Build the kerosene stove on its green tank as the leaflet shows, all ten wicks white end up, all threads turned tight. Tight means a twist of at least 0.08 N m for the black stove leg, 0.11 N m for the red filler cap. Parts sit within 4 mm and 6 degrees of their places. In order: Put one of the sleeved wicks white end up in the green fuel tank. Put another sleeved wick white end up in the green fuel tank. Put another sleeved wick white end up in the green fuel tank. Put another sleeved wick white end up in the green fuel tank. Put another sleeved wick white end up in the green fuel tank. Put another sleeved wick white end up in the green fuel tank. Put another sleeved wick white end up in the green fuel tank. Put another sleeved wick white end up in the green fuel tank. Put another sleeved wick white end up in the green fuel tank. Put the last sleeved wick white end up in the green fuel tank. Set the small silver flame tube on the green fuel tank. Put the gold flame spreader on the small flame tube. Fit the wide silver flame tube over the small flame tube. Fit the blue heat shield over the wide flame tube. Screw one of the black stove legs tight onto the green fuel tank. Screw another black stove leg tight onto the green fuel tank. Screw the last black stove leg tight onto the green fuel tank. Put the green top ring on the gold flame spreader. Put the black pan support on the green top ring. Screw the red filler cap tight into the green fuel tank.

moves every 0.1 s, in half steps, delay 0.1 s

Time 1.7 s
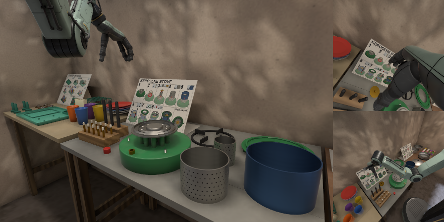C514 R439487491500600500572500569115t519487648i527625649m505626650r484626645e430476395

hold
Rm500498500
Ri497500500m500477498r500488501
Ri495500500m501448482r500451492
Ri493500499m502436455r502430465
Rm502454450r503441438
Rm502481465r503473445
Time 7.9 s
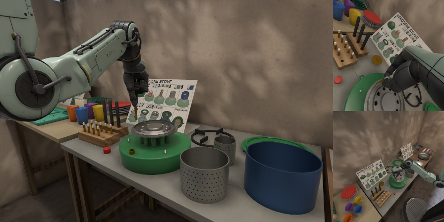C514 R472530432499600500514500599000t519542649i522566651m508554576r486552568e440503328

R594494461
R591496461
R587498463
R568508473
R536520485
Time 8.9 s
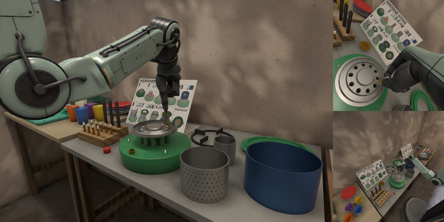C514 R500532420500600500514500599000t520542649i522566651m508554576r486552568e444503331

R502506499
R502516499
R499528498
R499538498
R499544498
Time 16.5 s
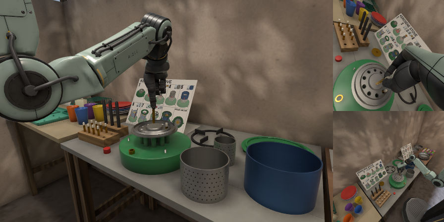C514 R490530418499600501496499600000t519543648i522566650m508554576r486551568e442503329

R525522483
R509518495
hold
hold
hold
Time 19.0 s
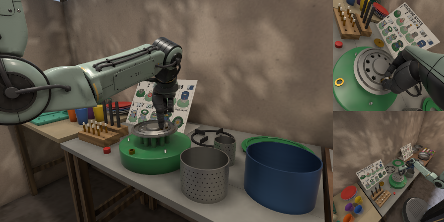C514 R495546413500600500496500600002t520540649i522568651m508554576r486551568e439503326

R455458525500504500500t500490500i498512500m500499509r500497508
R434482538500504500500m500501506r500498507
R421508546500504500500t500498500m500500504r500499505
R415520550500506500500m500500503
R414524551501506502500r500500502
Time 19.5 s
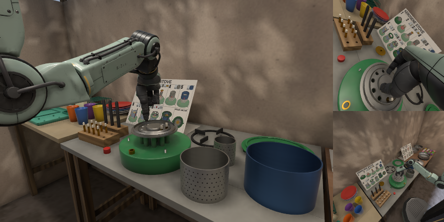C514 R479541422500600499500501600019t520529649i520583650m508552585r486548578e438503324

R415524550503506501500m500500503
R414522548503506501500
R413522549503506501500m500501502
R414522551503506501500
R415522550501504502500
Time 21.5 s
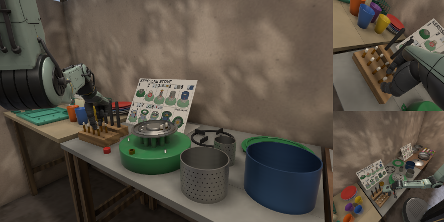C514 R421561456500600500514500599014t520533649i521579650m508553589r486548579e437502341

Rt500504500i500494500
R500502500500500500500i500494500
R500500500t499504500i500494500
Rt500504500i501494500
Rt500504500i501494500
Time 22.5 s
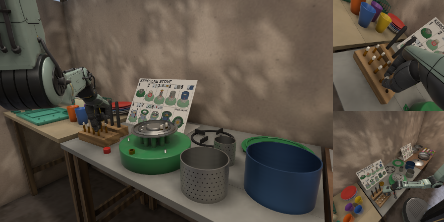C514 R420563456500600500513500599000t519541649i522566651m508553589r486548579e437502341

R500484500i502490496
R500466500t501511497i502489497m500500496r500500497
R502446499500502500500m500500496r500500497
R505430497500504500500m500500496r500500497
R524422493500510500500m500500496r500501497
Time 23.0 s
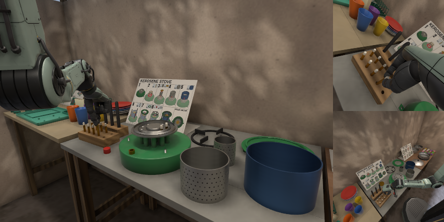C514 R421554456500600500514500599000t519542648i522565651m508552583r486548574e437502341

R549422484497516499500t502510497m500500496r500501497
R573442474497520499500
R589464469500522500500m500501497r500501497
R597476466500524500500
R598480465499524498500
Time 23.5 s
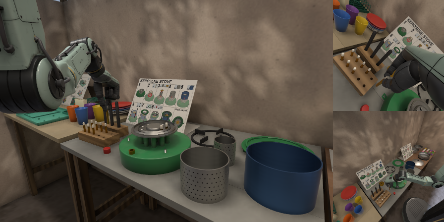C514 R438538450499600501531500595000t519542648i522565651m508553577r486550569e439502337

R598482465497524499500m500501499r500502499
R598482465497524499500
R598482465499522498500
R598482465499522498500
R598480465499524498500
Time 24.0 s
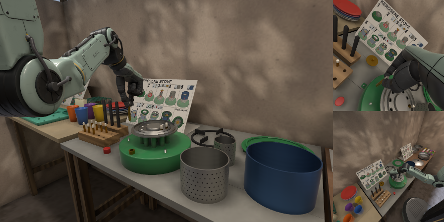C514 R465533440499600500550500586000t519542648i522565651m508554576r486552568e440503332

R598480465498524497500
R598482465498524497500
R598484465499524498500
R595494467499522498500
R585508471499520498500t503510497i501489496
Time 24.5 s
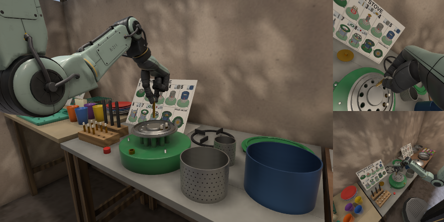C514 R489528432499600500567501574000t519542648i522565651m508554576r486552568e442503332

R554524481499512498500
R522530494500506496500
R503522498
R500508500
R502502499500500500500
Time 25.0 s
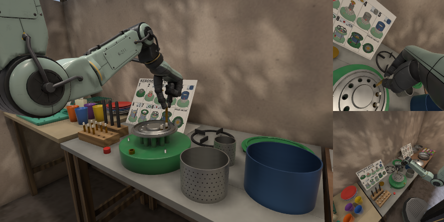C514 R501533427500600500574500567000t520542648i522565651m508554576r486552568e443503332

R502500499
hold
R498502501
R499510503
R500520504
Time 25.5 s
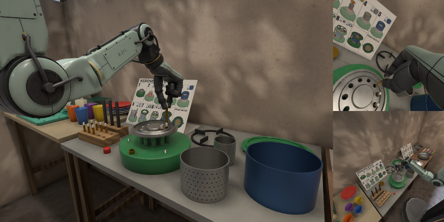C514 R501533428500600500574500567000t520542648i522565651m508554576r486552568e443503332

R501530502
R499538498
R497544495
R494544494
R494540494
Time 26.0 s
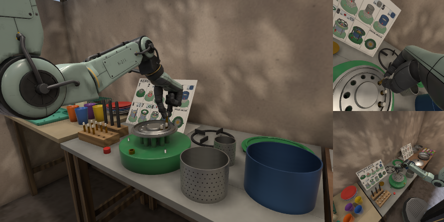C514 R501543427500600500574500567000t520541649i522565651m508554576r486552568e442503330

R497532495
R498516497
hold
hold
R499494498
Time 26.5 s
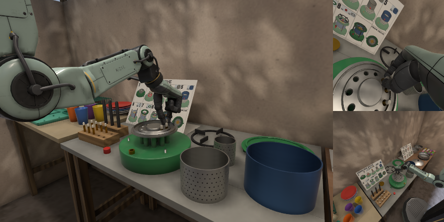C514 R500548427500600500574500567000t520541649i522565651m508554576r486552568e440503328

R499482498
R500466500
R498456501
R497454499
R500456500
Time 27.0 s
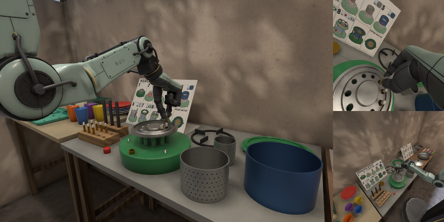C514 R500541427500600500574500567000t520541649i522565651m508554576r486552568e441503329

R500462500
R500468500
R501480502
hold
hold
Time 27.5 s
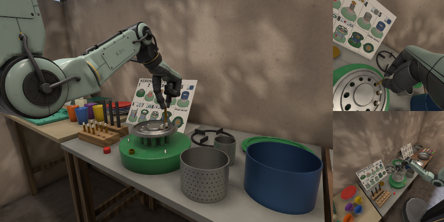C514 R500533427500600500574500567000t520541648i522565651m508554576r486552568e442503331

hold
R504510502
R508520505
R505530504
R500538500
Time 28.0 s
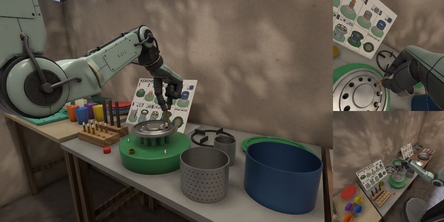C514 R501536428500600500574500567000t520541648i522565651m508554576r486552568e442503331

R498546497
R496548493
R494542494
R495534496
R498520497
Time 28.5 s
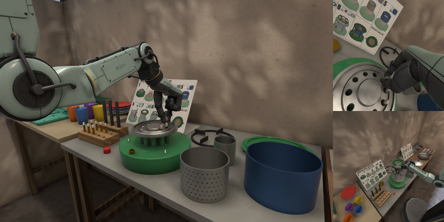C514 R500546427500600500574500567000t520541649i522565651m508554576r486552568e441503328

hold
hold
R499496498
R499484498
R499468498
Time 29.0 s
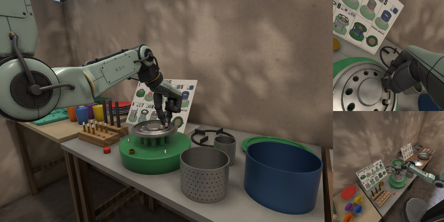C514 R500548426500600500574500567000t520541648i522565651m508554576r486552568e440503328

R497456499
R498454501
R500456500
R500460500
R500468500
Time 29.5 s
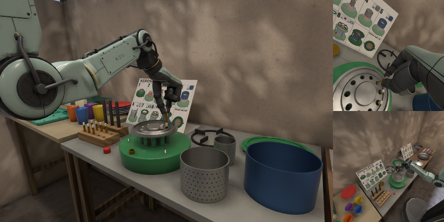C514 R500536426500600500574500567000t520541649i522565651m508554576r486552568e441503329

R500482500
hold
R501498502
hold
hold
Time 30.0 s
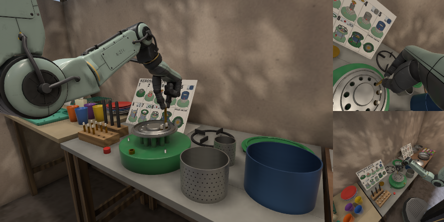C514 R500533427500600500574500567000t520541648i522565651m508554576r486552568e442503331

hold
R505508504
R509518506
R506528506
R500538500
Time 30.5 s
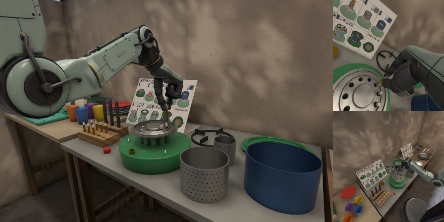C514 R501536428500600500574500567000t520541648i522565651m508554576r486552568e442503331

R495546496
R494548494
R496542493
R497534495
R499520498
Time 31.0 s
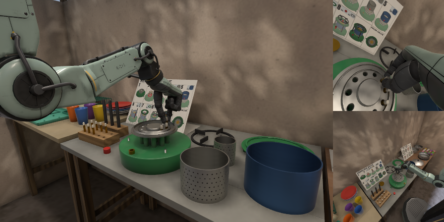C514 R500547427500600500574500567000t520541648i522565651m508554576r486552568e441503328

hold
hold
R497494499
R497484499
R499468498
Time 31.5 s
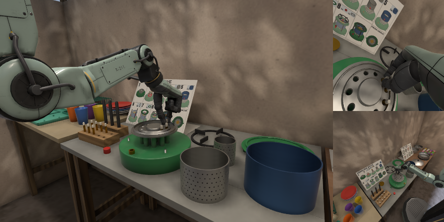C514 R500547427500600500574500567000t520541648i522565651m508554576r486552568e440503328

R499456498
R499454498
R500456500
R501460502
R501468502
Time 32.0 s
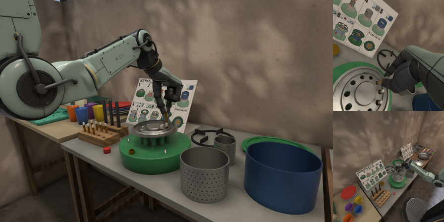C514 R500536426500600500574500567000t520541648i522565651m508554576r486552568e441503329

R500482500
R500494500
hold
Rt501511497i502489496
hold
R505508504
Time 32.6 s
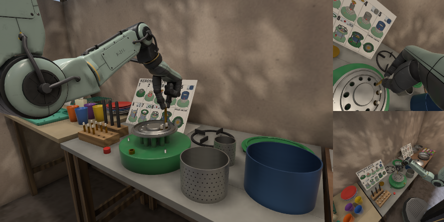C514 R500533426500600500574500567000t520541648i522565651m508554576r486552568e442503331

R508516509
R504528507
R500540500
R497546495
R494546494
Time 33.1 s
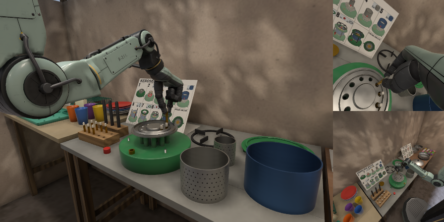C514 R501539428500600500574501567000t520541648i522565650m508554576r486552568e442503331

R494542494
R497534495
R499518498
R499506498
hold
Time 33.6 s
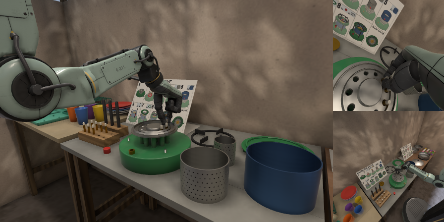C514 R501548427500600500574500567000t520541649i522565650m508554576r486552568e441503328

hold
R499494498
R499482498
R498468501
R498458501
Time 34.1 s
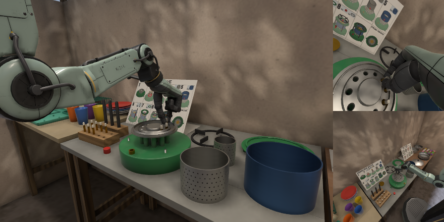C514 R500547426500600500574500567000t520541649i522565650m508554576r486552568e440503328

R500454500
R500454500
R500460500
R500468500
R500482500
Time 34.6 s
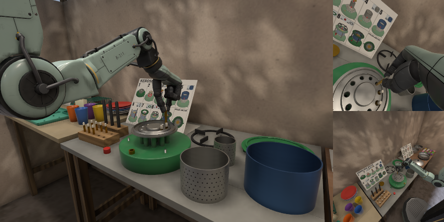C514 R500535427500600500574500567000t520542649i522565650m508554576r486552568e442503330

hold
hold
R505508504
R509518506
R506530506
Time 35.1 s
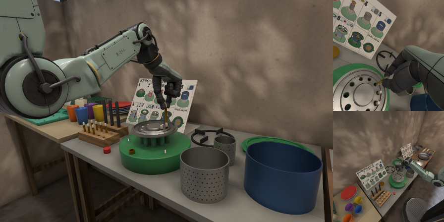C514 R501534427500600500574500567000t520542649i522565650m508554576r486552568e442503331

R500540500
R496546498
R495546496
R497542495
R497532495
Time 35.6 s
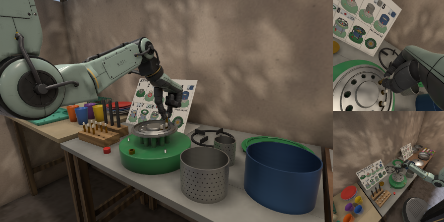C514 R501543427500600500574500567000t520542649i522565650m508554576r486552568e441503329

R498518497
hold
hold
Rt501505499i501495499
R499502498t500499500i500499500
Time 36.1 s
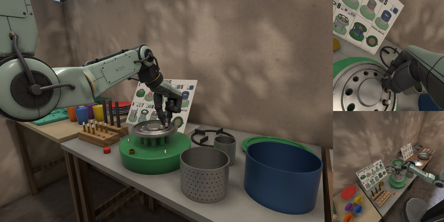C514 R501548427500600500574500567000t520541649i522565650m508554576r486552568e440503328

Ri500501500
R500500500
Rt500499500i500500499
R500492500i500501500
R500480500t500495500i499505500m500500501r500500501
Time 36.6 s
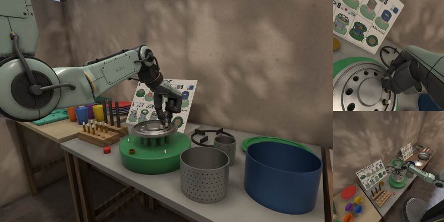C514 R500548427500600500574500567001t519540649i522567651m508554576r486552568e440503328

R495470503t500492500i498512499m500501504r500498505
R470470516500498500500t500490500i498514500m500498508r500497508
R443476530500496500500t500492500i499511500m500496507r500497508
R426490541500494500500t500496500m499499507r500499506
R417504544498494501500t500499500m499500506r500500504
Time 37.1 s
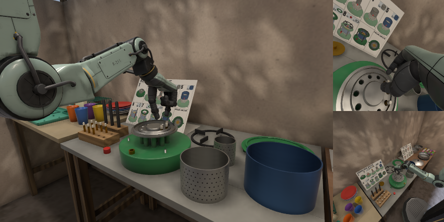C514 R494542430500600500573500568018t519529649i520581650m508552583r486549576e441503329

R412510544498494501500t500501500m500501504r500500502
R413508546501494502500m500500503
R413508546501494502500
R413510546501494502500
R413510546501494502500
